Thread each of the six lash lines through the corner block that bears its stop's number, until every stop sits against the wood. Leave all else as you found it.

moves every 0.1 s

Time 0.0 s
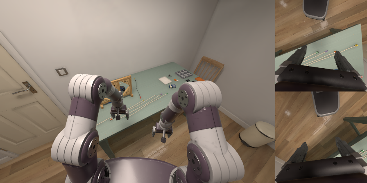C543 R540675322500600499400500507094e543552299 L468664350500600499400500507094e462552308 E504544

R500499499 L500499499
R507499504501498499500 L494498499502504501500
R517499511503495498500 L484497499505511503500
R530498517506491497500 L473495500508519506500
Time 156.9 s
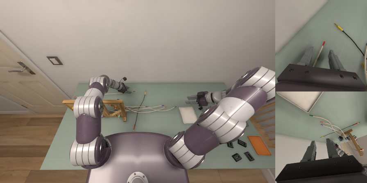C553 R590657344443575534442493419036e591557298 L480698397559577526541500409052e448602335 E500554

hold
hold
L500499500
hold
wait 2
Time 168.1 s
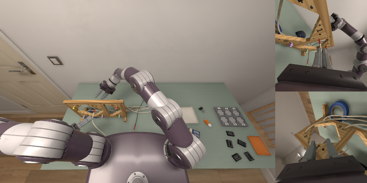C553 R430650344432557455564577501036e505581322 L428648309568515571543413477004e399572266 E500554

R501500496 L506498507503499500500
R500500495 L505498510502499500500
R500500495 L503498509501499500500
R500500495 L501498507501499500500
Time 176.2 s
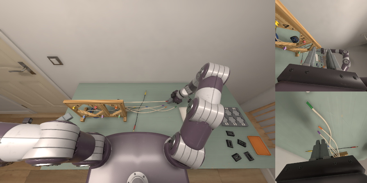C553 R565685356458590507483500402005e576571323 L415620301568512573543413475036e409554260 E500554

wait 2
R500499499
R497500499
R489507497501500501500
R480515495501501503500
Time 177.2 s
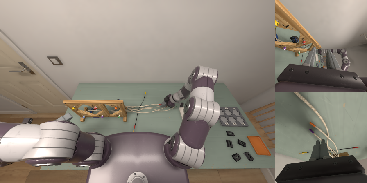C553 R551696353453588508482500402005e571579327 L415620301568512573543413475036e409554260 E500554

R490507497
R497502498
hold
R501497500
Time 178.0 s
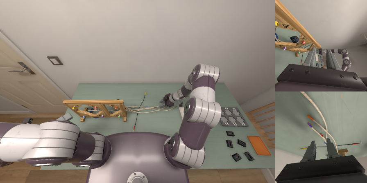C553 R549687353451587510481501402036e569572324 L415620301568512573543413475036e409554260 E500554

R500441500
R499442497
R500453496499500500500
R500467496
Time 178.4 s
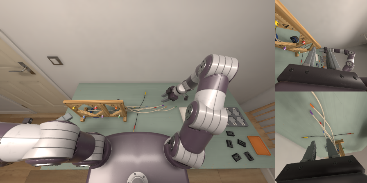C553 R549664353451587510481501402036e566555313 L415620301568512573543413475036e409554260 E500554

R500483498
R500494499499499500500
hold
hold
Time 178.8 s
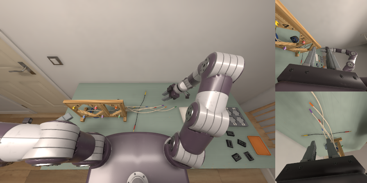C553 R549660352452587509482501402036e564552311 L415620301568512573543413475036e409554260 E500554

hold
hold
hold
hold
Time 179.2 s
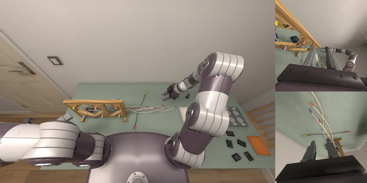C553 R549660352452587509482500402036e565552311 L415620301568512573543413475036e409554260 E500554

hold
hold
hold
hold
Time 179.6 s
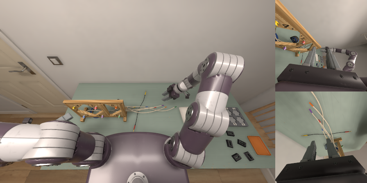C553 R549660352452587509482500402036e565552311 L415620301568512573543413475036e409554260 E500554

hold
hold
hold
hold
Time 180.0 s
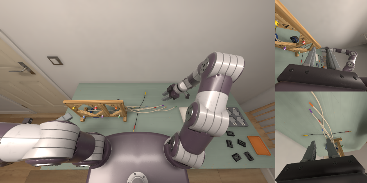C553 R549660352452587509482500402036e565552311 L415620301568512573543413475036e409554260 E500554

hold
hold
hold
hold
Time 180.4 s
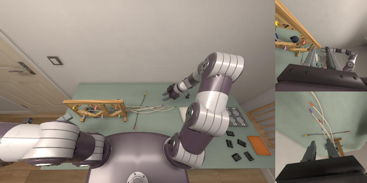C553 R549660352452587509482500402036e565552311 L415620301568512573543413475036e409554260 E500554

done
